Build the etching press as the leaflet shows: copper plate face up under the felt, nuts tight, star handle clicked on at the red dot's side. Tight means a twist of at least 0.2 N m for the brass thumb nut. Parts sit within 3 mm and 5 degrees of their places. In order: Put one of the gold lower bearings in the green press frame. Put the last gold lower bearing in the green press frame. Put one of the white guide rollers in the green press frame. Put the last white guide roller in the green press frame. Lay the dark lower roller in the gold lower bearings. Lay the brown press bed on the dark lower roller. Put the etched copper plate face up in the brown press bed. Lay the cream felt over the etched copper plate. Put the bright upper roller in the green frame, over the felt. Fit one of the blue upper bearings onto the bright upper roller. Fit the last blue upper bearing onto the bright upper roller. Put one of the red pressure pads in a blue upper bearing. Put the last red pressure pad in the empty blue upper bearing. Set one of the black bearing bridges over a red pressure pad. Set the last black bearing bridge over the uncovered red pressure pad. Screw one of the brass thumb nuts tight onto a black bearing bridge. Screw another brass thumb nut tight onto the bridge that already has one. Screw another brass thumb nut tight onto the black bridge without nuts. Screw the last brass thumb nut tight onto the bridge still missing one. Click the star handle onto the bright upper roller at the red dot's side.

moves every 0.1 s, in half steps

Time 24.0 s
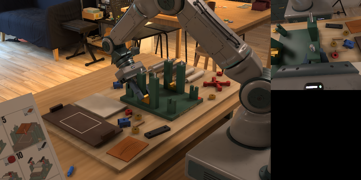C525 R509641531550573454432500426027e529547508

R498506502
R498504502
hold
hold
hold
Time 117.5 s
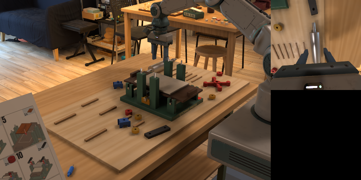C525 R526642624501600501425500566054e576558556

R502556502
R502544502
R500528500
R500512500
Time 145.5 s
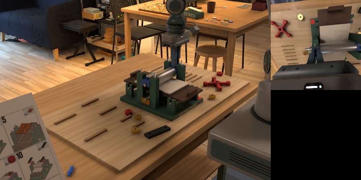C525 R537622558501600499433500426007e604514531

hold
R500502500500500500510
R500502500500500500507
hold
hold
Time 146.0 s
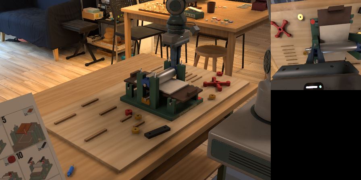C525 R538622558501600499433500426014e604514531

hold
hold
hold
hold
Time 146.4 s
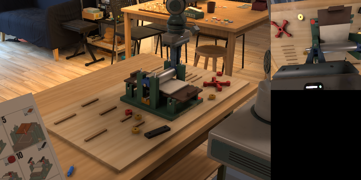C525 R538622558501600499433500426014e604514531

hold
hold
hold
hold
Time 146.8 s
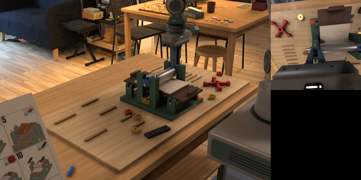C525 R538622558501600499433500426014e604514531

hold
hold
hold
hold
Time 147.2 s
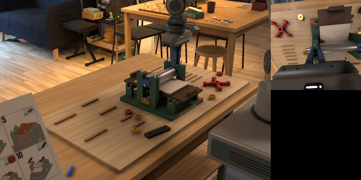C525 R538622558501600499433500426014e604514531

hold
hold
hold
hold
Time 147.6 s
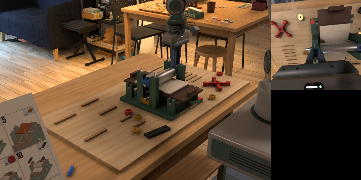C525 R537622558501600499433500426014e604514531

hold
hold
hold
hold
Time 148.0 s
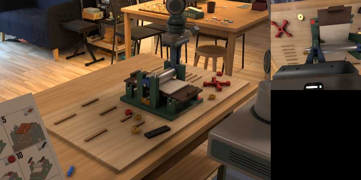C525 R537622558501600499433500426014e604514531

hold
hold
hold
hold
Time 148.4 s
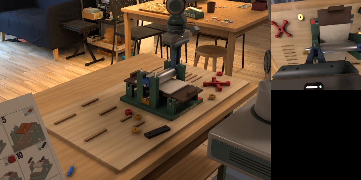C525 R537622558501600499433500426014e604514531

hold
R500476500e512490490
R498450498
R483432485500504500500
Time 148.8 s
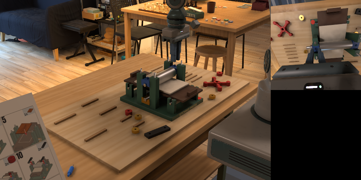C525 R537617558501600499433500426014e606513530

R461434464500506500522
R431448441500512500500
R411466422500514500500e447484473
R400482412500516500500e436494481
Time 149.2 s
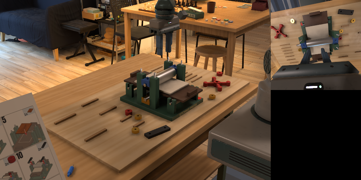C525 R523605546501600500427501432036e599508523

R395492408500518500500e431500486
R395498406500518500500e423504487
R397504408500518502500e421510487
R409522418500516502500e424516493
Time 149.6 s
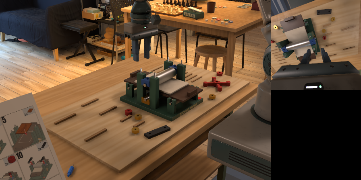C525 R502605527501600500419501441036e584509521

R423540432500514502500e429524498
R447568454
R472586476500504500500
R490598491
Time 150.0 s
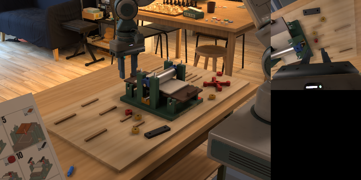C525 R493616519501600500416501445036e570516522

R498600498
R500602500500500502500e468538524
R502598500e470540523
R502580502
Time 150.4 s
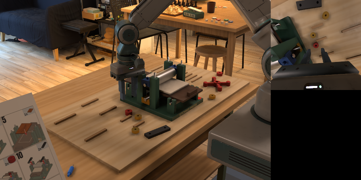C525 R493638519501600500416501446036e562524527

R500554500
R500528500
hold
hold
hold
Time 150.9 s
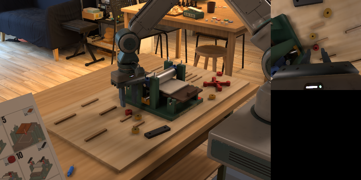C525 R493643519501600500416501446036e559527528

R500518500
R500532500
R500540500
R500534500502500502500
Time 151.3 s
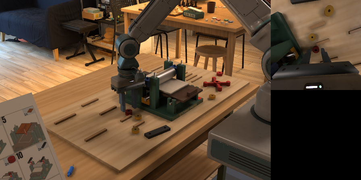C525 R493649519501600500416501446036e557530529

R500524500
R500518500
hold
hold
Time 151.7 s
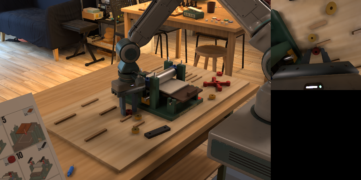C525 R493651519500600501416501446036e555531529

hold
R500502498500500500464
hold
hold
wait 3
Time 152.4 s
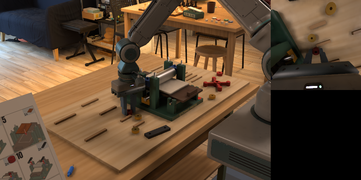C525 R493651519500600501416501446025e555531529

R502478500
R502452500e530470497
R500424500
R500414500
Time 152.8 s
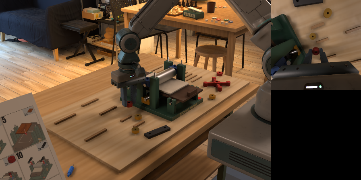C525 R493640519500600501416500446025e559527528

R502408500
R506408501500498498500
R515410507498494498500e556458484
R527414516498488500500e565458489
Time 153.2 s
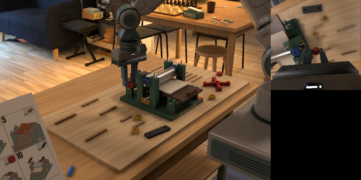C525 R494624519500600501417501444025e568518524

R552418530500478500500e581456488
R570428539500470500500
R572466540500470498500
R561504534500474498500
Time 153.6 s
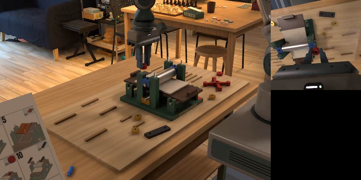C525 R508610527500600501430500429025e584510522

R534534521500484498500
R514538510
R502528502
hold
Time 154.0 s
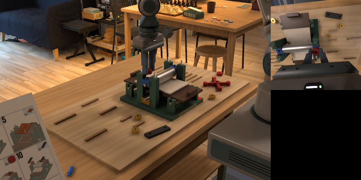C525 R511616529500600500433501426025e585511524

hold
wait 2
R498504500
R496508501
R496510503
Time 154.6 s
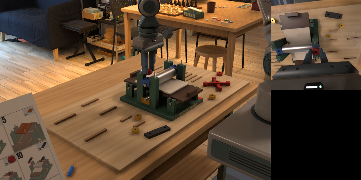C525 R511616529500600501433501426025e585511524

R498510502
R500510500
R502512498
R500514500
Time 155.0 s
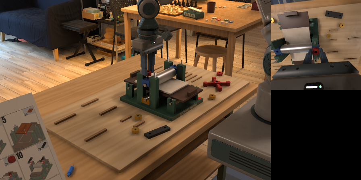C525 R510618529500600501433501426025e584512525

R500514500
R500512500
R500510500
hold
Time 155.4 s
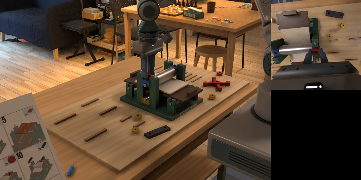C525 R511620529500600500433501426025e583513526

hold
hold
hold
R500504500e507502505
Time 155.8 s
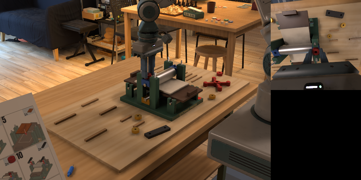C525 R510620529500600501433501426025e583513526

R500506500e505502505
R500508500
R500506500
R500506500
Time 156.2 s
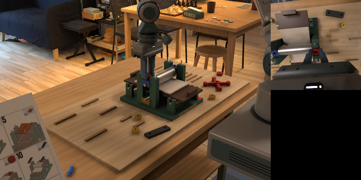C525 R510621529500600501433501426025e583514527

hold
hold
hold
R500502500500500500510
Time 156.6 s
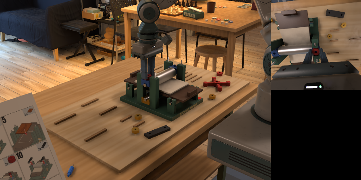C525 R510621529500600501433501426025e583514527

hold
hold
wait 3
R500476500
R505450503500502500500
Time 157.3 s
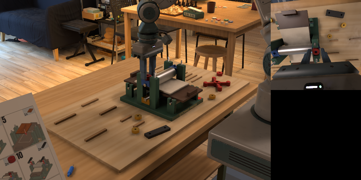C525 R510621529500600500433501426035e584513526

R521436519500506500500
R546444541500512500500
R572464567498518500500e570474480
R589486582498524500500e571482488
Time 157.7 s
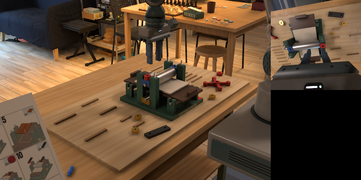C525 R518608536500600500428500431035e594507521

R599504591500528500500e566490493
R601512592500528500500e560494494
R601514592500528498500e557500498
R601514594500528498500e551504503
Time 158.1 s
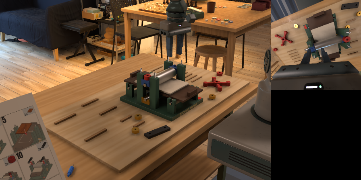C525 R536609552500600500417499444035e606507521

R601514594500528500500e550506506
R601514594502528500500e548508508
R603514594502526500500
R601516594500526498500
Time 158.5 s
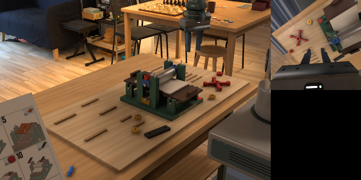C525 R558612573500600500407500463035e616509524

R601518592500528500500
R599524591500528500500e541530527
R596538587502526500500e541538536
R589552582500524498500e535544541
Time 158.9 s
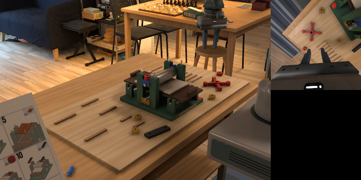C525 R578616592500600499402499481035e624516530

R575564568500520498500e525544540
R558572553502516500500e519546539
R541582538502512500500e514544536
R529588527502508500500e508544537
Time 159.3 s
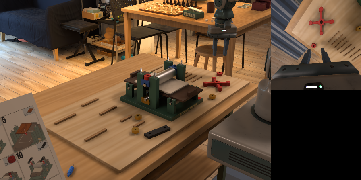C525 R590628602500600499400500492035e629526539

R515582516e503538532
R507566507502502500500
R502538502
hold
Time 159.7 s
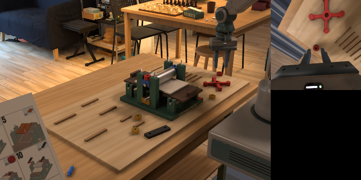C525 R593643605500600500400500495035e629533544

R500504500
hold
hold
R498516500
R498530502
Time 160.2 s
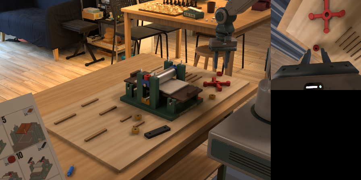C525 R593644605500600500400500495035e629533545

R498538502
R498532502
R500522500
R500516500
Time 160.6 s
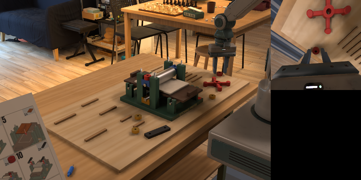C525 R593650606500600500400500495035e628537547

R500510500
hold
hold
hold
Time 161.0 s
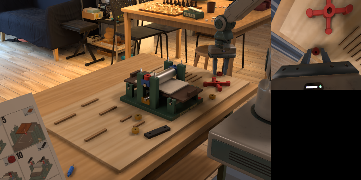C525 R593651606500600500400500495035e628537548

R500502500498500500465
hold
hold
R500502500
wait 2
R495480497500498500500
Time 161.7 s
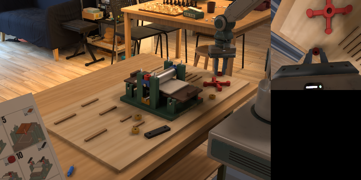C525 R593651606500600499400500495024e628538548

R488458490500494500500
R467442471502486500500e495454468
R445442451500478500500e488448464
R424440438500470500500e477444461
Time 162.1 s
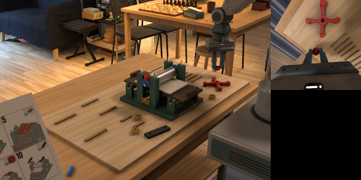C525 R588643602500600500401500489024e627530543

R415440431498468500500e471444462
R412444426498466500500e469448463
R414444425498464500500e471452460
R414444425500464500500e471458460
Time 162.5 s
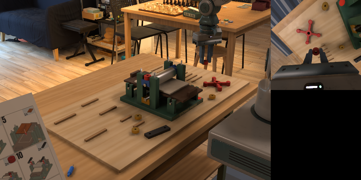C525 R570629586500600500407500463024e621520536

R412442426500466500500e471460462
R412444426498466500500e470464465
R412444426498464500500e470468467
R414446425500464500500e470472469
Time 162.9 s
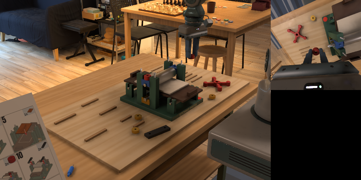C525 R553617571500600499419500442024e614513529

R417450429500466500500
R431478441498472500500
R448508456498480500500
R472532476498488500500
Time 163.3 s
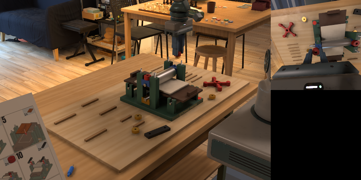C525 R540611560501600499431500428024e608511527

R488536492
R498526500
R500512500
hold
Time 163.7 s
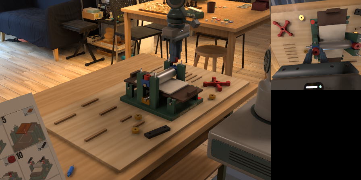C525 R537616558501600499433500425024e606512529

hold
hold
R502504500502500500500
R502504500
R500506500
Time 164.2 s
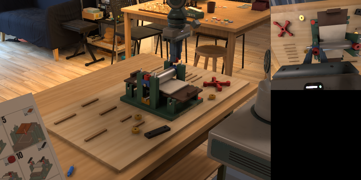C525 R538616558501600500433500425024e606512529

R500510502
R500512502
R500512500
R500512500
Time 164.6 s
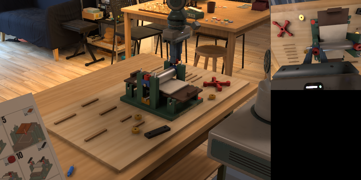C525 R538618558501600500433500426024e606513529

R500514500
R500512500
R500510500
hold
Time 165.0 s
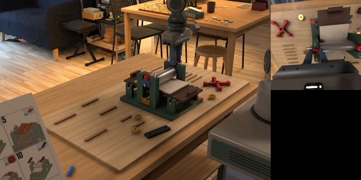C525 R538620558501600500433500425024e605513530

hold
hold
R500504500
R500506500
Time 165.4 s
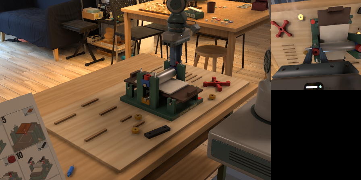C525 R538620558501600500433500425024e605513530

R500508500
hold
R500506500
hold
